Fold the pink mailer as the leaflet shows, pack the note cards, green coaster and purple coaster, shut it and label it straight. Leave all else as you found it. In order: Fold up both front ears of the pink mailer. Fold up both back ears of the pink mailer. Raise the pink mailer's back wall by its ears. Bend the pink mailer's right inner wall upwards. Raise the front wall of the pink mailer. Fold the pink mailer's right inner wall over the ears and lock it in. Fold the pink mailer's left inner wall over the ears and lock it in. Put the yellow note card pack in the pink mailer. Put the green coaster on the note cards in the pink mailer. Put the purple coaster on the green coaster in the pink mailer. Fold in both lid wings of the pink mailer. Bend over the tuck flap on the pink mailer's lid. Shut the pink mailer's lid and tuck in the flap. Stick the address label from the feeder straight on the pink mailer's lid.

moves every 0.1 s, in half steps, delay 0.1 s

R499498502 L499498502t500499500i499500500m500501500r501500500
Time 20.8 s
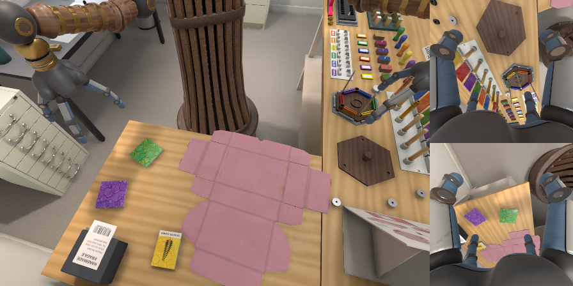C559 R388629362500600500598500521196t500390679i609500679m500609679r391500679e427592453 L631632352500600500402500479196t500610679i610500679m500390679r390500679e582576443

R505498498t500506500i494500500m500494500r506500500 L498498506500504500500t500494500i494500500m500506500r506500500
R513496488498502499500t500512500i489500500m500489500r511500500 L495496507500512500500t500488500i488500500m500512500r512500500
R527492472496504498500t500511500i489500500m500489500r511500500 L491496511499524502500t500489500i488500500m500512500r512500500
R539490458496506498500t500508500i489500500m500489500r511500500 L486494518499536502500t500492500i489500500m500511500r511500500
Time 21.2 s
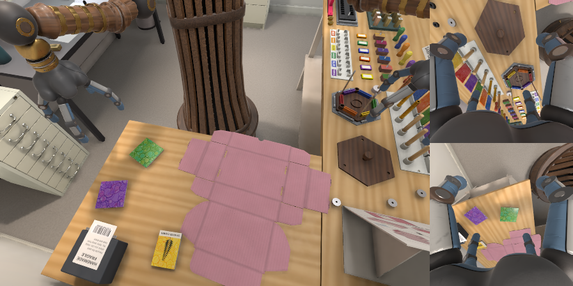C559 R391629358501600499598500519178t500402679i599500679m500599679r401500679e428592451 L630632353500600500401500489177t500598679i598500679m500402679r402500679e582577445

R557486439494506500500t500505500i489500500m500489500r511500500 L479490524498550504500t500495500i489500500m500511500r511500500
R572482424492508499500t500505500i489500500m500489500r511500500 L476488527498562504500t500495500i489500500m500511500r511500500
R580478414490510498500t500506500i489500500m500489500r511500500 L474490533498570504500t500494500i489500500m500511500r511500500
R584478411491512496500t500507500i489500500m500489500r511500500 L473488534498574504500t500492500i489500500m500511500r511500500
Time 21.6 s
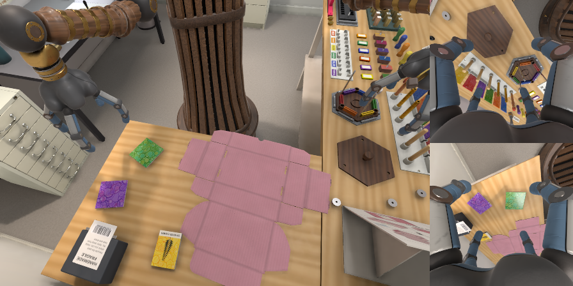C559 R406625342501600494599500513157t500409679i585500679m500585679r415500679e431590441 L625630359497600499406498533156t500591679i585500679m500415679r415500679e580580451

R582478415491506496500t500508500i489500500m500489500r511500500 L473488534498574506500t500492500i489500500m500511500r511500500
R579480422492498499500t500509500i489500500m500489500r511500500 L472486532496574505500t500491500i488500500m500512500r512500500
R571482438491486501500t500509500i489500500m500489500r511500500 L471488534496576505500t500491500i488500500m500512500r512500500
R564484455493472501500t500509500i488500500m500488500r512500500 L471488534496576505500t500491500i488500500m500512500r512500500
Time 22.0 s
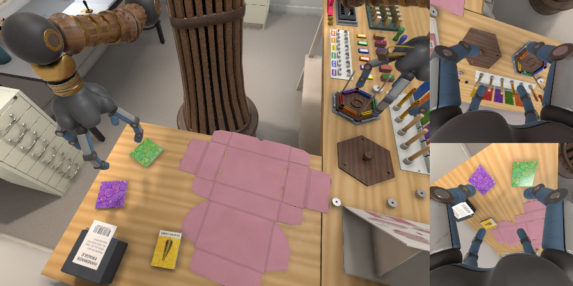C559 R423621324502599489599499514132t500420679i571500679m500571679r429500679e437586430 L619627366494600499439497580130t500579679i570500679m500430679r430500679e578583457

R555486475494454504500t500509500i488500500m500488500r512500500 L469488535494574504500t500491500i488500500m500512500r512500500
R549490492495438507500t500509500i488500500m500488500r512500500 L471486534495574502500t500491500i488500500m500512500r512500500
R537492504495440507500t500511500i487500500m500487500r513500500 L475488531497564503500t500489500i488500500m500512500r512500500
R526494506498454506500t500512500i487500500m500487500r513500500 L480492522497548503500t500488500i487500500m500513500r513500500
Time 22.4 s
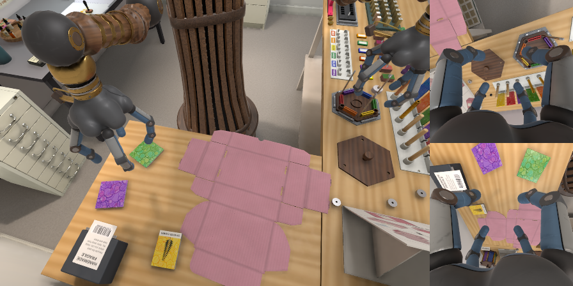C559 R434619321503599486585505552105t500433679i557500679m500557679r443500679e438586428 L613625372491600498489501599103t500567679i556500679m500444679r444500679e576586463

R519496506498462504500t500512500i487500500m500487500r513500500 L484494517497536503500t500488500i487500500m500513500r513500500e511500515
R517498505498464504500t500513500i487500500m500487500r513500500 L488494514497534501500t500487500i487500500m500513500r513500500e528498520
R519496508498462504500t500513499i487500499m500487499r513500499 L489492517497534501500t500487500i487500500m500513500r513500500e535496525
R522494509500458506500t500513499i487500499m500486499r514500499 L484492519495540502500t500487500i487500500m500513500r513500500e534496527
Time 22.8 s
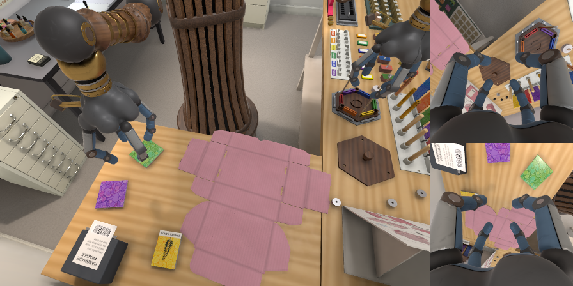C559 R439619322503599486567508574072t500449679i540500679m500540679r460500679e438586429 L610624376490599499517503599070t500550679i540500679m500460679r460500679e579586469

R525494508500452506500t500513500i493500500m500493500r507500500 L482492523494546504500t500487500i494500500m500506500r506500500e534496529
R527494509498448506500t500512500i495500500m500495500r505500500 L479492524494550504500t500487499i494500499m500506499r506500499e534496529
R531494508497438507500t500512500i496500500m500496500r504500500 L476488527492560503500t500493499i497500499m500503499r503500499e532494533
R533494509498432510500t500503498i492500497m500492497r508500497 L475488529492564503500t500492496i483500493m500517493r517500493e531494534
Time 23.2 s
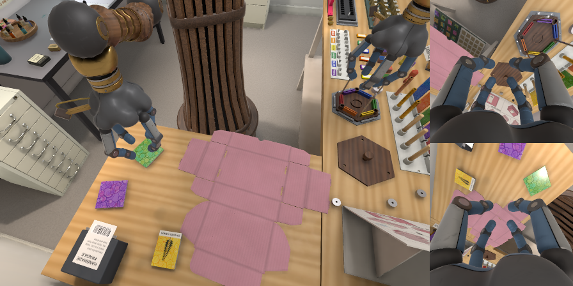C559 R445617323503599486531512594047t500466679i532500679m500532679r468500679e438586430 L606622380488599498554508584047t500535679i531500679m500469679r469500679e585586476

R523494507498452506500t500513493i476500489m500477489r523500489 L482492523495546502500t500498500i498500500m500502500r502500500e523494522
R514496503499474502500t500501500i499500500m500499500r501500500 L488496513497526503500t500498501e515496510
R508496501499484502500t500509497i490500495m500490495r510500495e492498493 L491496507497516501500e512496503
R506498502499486502500t500517492i480500487m500479487r521500487e477498493 L493496506497514501500t500497499i496500498m500504498r504500498
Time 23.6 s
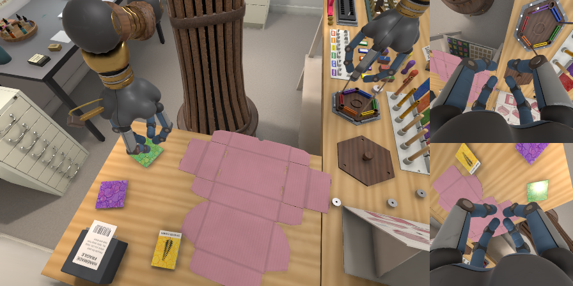C559 R449617324503599486504513599028t500473676i520500675m500520675r480500675e437586430 L603621384486599498573512567040t500531678i528500678m500472678r472500678e588586481

R503496503499486502500t500498503i509500504m500509504r491500504e466498493 L493496508499514502500t500486493i479500489m500521489r521500489
R505498504500484500500e461498490 L492494510499514502500t500499501i502500501m500498501r498500501
R507498503500484500500e460496488 L492494510497514501500e511498505
R505498504499484502500e458496487 L493496508497514501500e512496507
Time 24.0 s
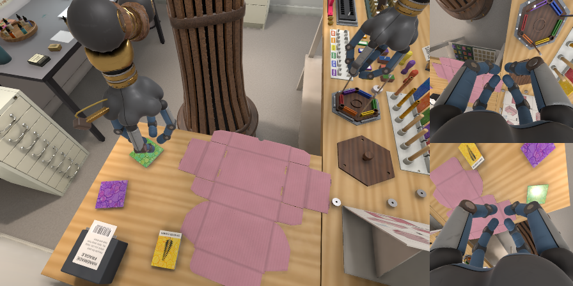C559 R451616324503599486492514599036t500472679i527500678m500527678r473500678e429586429 L601620385485599498580514558033t500528678i525500677m500475677r475500677e588585482

R506496502499484502500e458494487 L494498509498514499500e511496505
R507498505500484500500t500499500e458492487 L493498508498516499500e509496504
R511498509500482500500e452490485 L491494511496522500500e510496508
R516496513500478500500e446488484 L488492514495528502500e513496512
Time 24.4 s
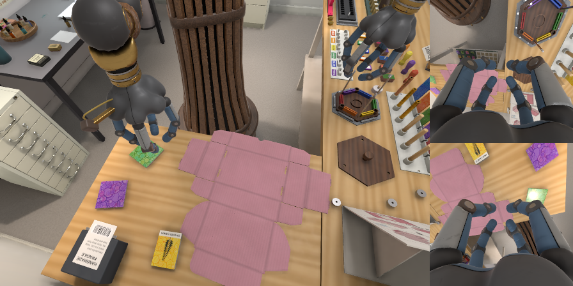C559 R453616325503599486479514597039t500470679i529500678m500529678r471500678e420585427 L600620387485599498587515547039t500529679i529500679m500471679r471500679e589585484

R517496516500476500500e445486482 L487492516495530502500e524492516
R517494516499476502500e444482479 L487494516496532500500e539484520
R523496524502476501500e445482482 L486494518493538501500e558476528
R535494547503478497500e452486491 L479490524490552503500e557474534
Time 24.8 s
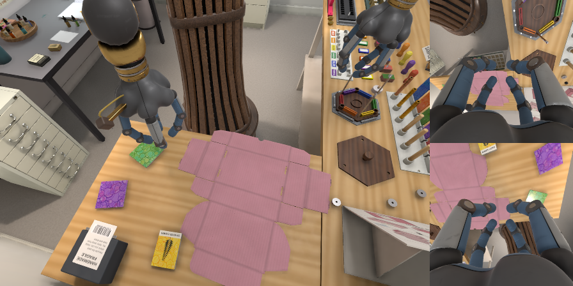C559 R458615329503599487462514591039t500470679i529500678m500529678r471500679e408582424 L597619390484599498596517522039t500529679i529500679m500471679r471500679e597582490

R547492571505484493500e455490503 L474488533488568504500e547476534
R553492593506496490500e457494515 L470486535486574503500
R554492606509508489500e458496518 L470486535486574503500
R555492613512516487500e459494516 L471486534486574503500
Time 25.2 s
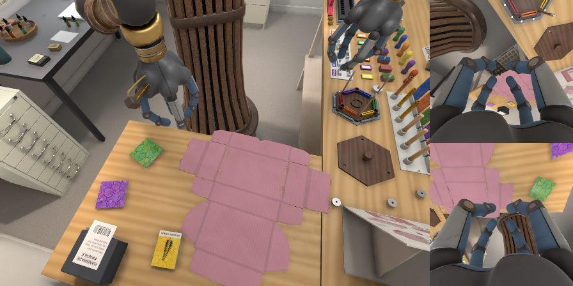C559 R469614347510599490459513590040t500470679i529500678m500529678r471500679e399581428 L591616396481598497593517469039t500529679i529500679m500471679r471500679e605578498

R557492614514518486500e453488509 L472488532483574504500
R557492614514518486500e449480499 L472488532483574504500
R556492616514518486500e447472487 L471488534484574502500
R555492613513518488500e448464474 L472488532484572502500
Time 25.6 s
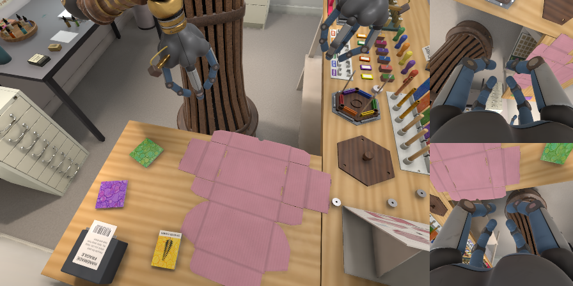C559 R482613372518598497473508596040t500470679i529500678m500529679r471500679e387578430 L585614403478597497561511422039t500530679i529500679m500471679r471500679e614571506

R550492605513516488500e469478485 L475488531484566502500e544460524
R544494589513514490500e498504510 L479488526486556503500e564442517
R536494571510512491500e514518523 L483490521488544504500e572432508
R525494549507508494500 L488494513490530503500e556444501
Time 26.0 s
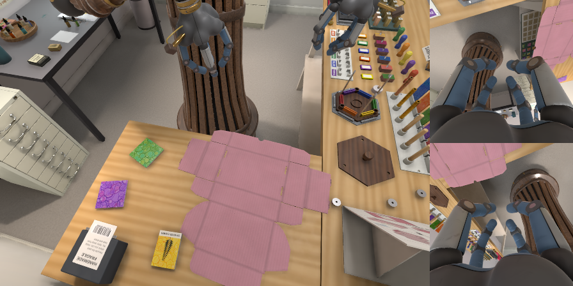C559 R491612391523597501483503599040t500470679i529500678m500529679r471500679e383576430 L581612409476597497525503403039t500530679i529500679m500471679r471500679e623563510

R514496529506504496500 L493496508495516502500e533464498
R505498513 L494496504497506501500
hold
hold
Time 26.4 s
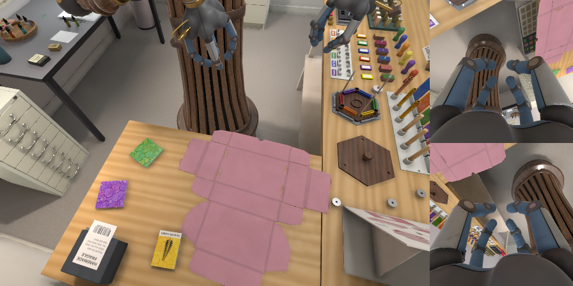C559 R494612396526597504486500599040t500470679i529500678m500529679r471500679e385578433 L580612410475597496514500401039t500530679i529500679m500471679r471500679e632554510

hold
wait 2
R497498503
L497496503
hold
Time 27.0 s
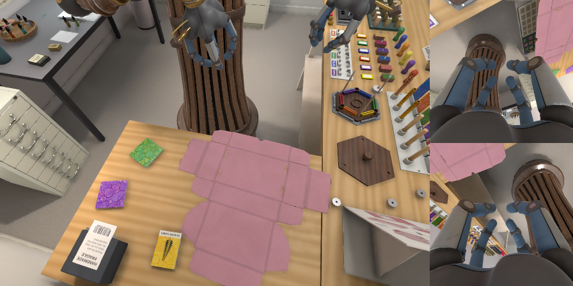C559 R494611396526597504486500599040t500470679i529500678m500529679r471500679e385578433 L580611410474597496515500401039t500530679i529500679m500471679r471500679e632554510

hold
hold
B501501498
B506507490
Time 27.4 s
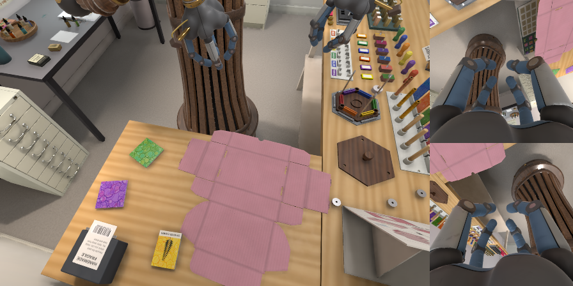C559 R494611396526597504486500599040t500470679i529500678m500529679r471500679e385578433 L579611410475597496514500401039t500530679i529500679m500471679r471500679e632554511

B514516475
B523525460
B530533448
B536539439
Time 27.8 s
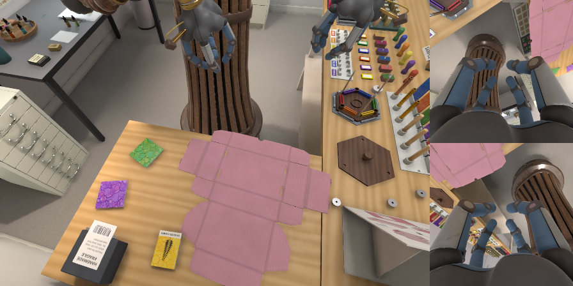C559 R493611389526596501497500600040t500470679i529500678m500529679r471500679e390578437 L579611394475597499503499400039t500530679i529500679m500471679r471500679e643554487

B540543432
B541543429
B540542430
R493498506 B537539435
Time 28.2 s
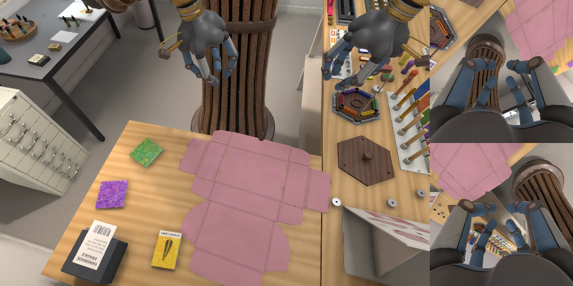C559 R492612375525597496518500598040t500470679i529500678m500529679r471500679e400578444 L578612361474597505482500402039t500530679i529500679m500471679r471500679e658554440

L493496506 B532534444
B525527456
B517518470
B508509485
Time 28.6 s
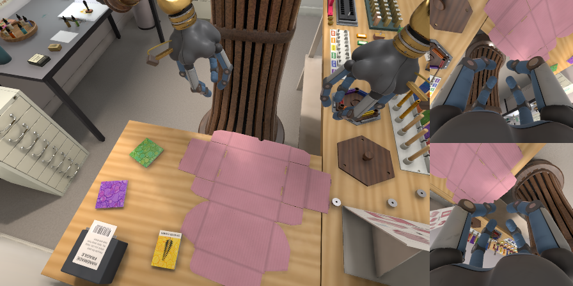C559 R488611366525597492531500595040t500470679i529500678m500529679r471500679e407577448 L571612340475597508469500405039t500530679i529500679m500471679r471500679e662554407

hold
hold
hold
hold
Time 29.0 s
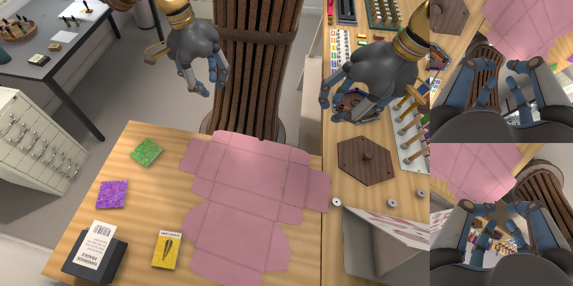C559 R487611367525596492532500595040t500470679i529500678m500529679r471500679e407577449 L570611341476597508468500405039t500530679i529500679m500471679r471500679e662554406

hold
hold
hold
hold
